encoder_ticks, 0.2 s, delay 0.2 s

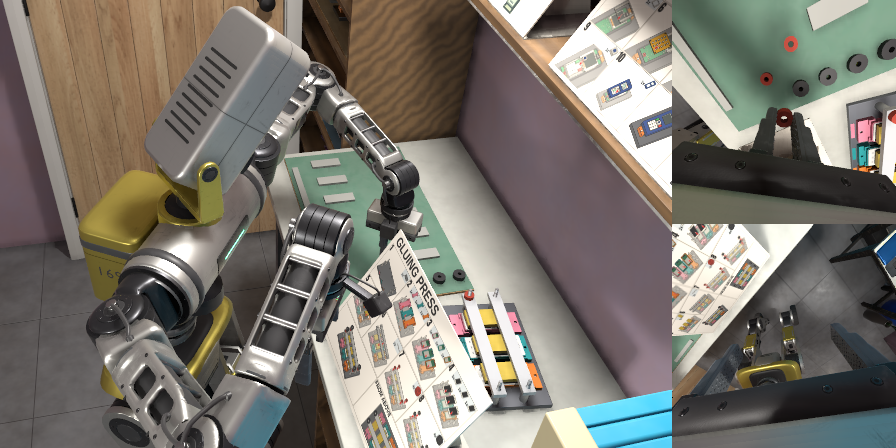R joints 108 41 -64 117 -58 116 -94, 306 -150 419, 0 0 -100, 0 -100 0, 110. L joints 79 91 -97 124 -100 74 118, 302 379 120, 0 -1 -100, 99 -10 0, 19. Torso joints 460. Base. Camera 492 -769 1211, -20 72 -66, 95 31 5
3273,2514,1320,3374,1383,3363,980,110,2941,3085,943,3460,910,2895,3395,19,460,0,0,2048

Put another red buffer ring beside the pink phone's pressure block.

3274,2513,1321,3372,1384,3364,979,110,3001,2893,931,3162,983,2915,3063,11,459,0,0,2048
